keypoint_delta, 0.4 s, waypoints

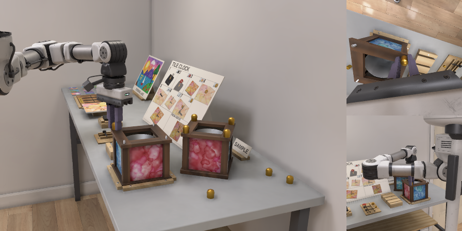R -174 356 1068, -1 100 -1, -77 0 64, 20. Base. Camera 504, 0 29 96, 100 -1 0

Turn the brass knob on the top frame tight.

R500499501471500506534500495 B500500500
